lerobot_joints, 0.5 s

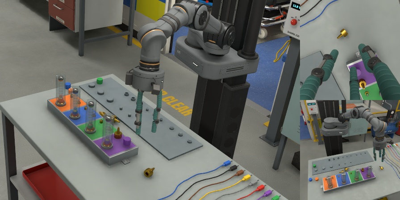R joints -75 49 54 50 -15 79 62, 566 413 160, 9 17 -98, 87 47 16, 52. Torso joints 773. Base. Camera 1232 1496 990, -46 -74 -50, -87 48 9
{"j1.pos": -74.9, "j2.pos": 49.2, "j3.pos": 53.6, "j4.pos": 50.4, "j5.pos": -15.5, "j6.pos": 79.4, "j7.pos": 61.8, "grip.pos": 40, "t1.pos": 772.8, "forward.pos": 0.0, "left.pos": 0.0, "turn_left.pos": 0.0}

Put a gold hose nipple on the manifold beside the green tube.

{"j1.pos": -78.2, "j2.pos": 48.2, "j3.pos": 60.0, "j4.pos": 52.5, "j5.pos": -11.6, "j6.pos": 68.2, "j7.pos": 31.3, "grip.pos": 40, "t1.pos": 772.3, "forward.pos": 0.0, "left.pos": 0.1, "turn_left.pos": 0.0}
